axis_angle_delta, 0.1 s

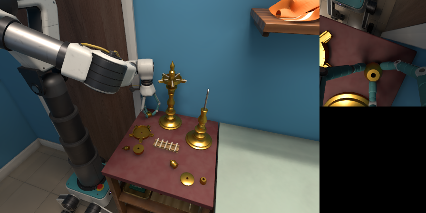R 328 252 20, 0 0 -100, 18 98 0, 31, tips 0 -21 199, 20 11 199, -19 11 200. Camera 619 -445 638, -24 76 -60, 95 30 -1

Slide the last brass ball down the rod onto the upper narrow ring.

position: 0.0 -0.4 1.2; gripper: 1.7; thumb: 0.0 1.1 -0.3; index: -1.4 -0.8 -0.5; middle: 1.5 -0.9 -0.5
